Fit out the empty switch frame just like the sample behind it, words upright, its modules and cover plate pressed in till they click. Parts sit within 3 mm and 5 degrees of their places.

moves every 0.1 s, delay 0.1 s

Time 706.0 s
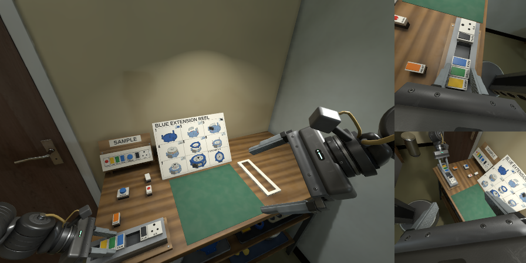C530 R528562307431565531503460591110e632541285 L431642313562575525536502407044e341566263

hold
hold
hold
L500509500
L500505500
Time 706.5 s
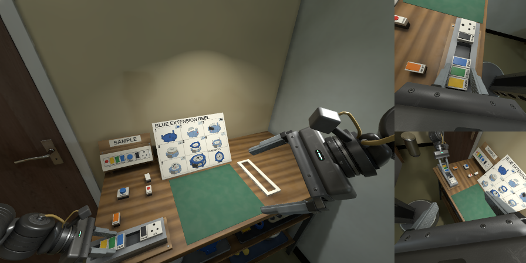C530 R528562307431565531503460591110e632541285 L430642313562574525536501407044e341566262

L500502500
L500500500
L500499500
hold
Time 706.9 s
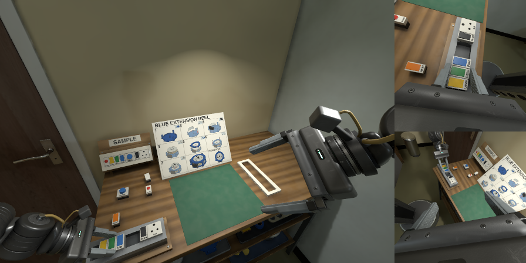C530 R528562307431566531503460592110e633540284 L431642312561575524536501407044e341566262

hold
L500499500499501501515
hold
hold
hold
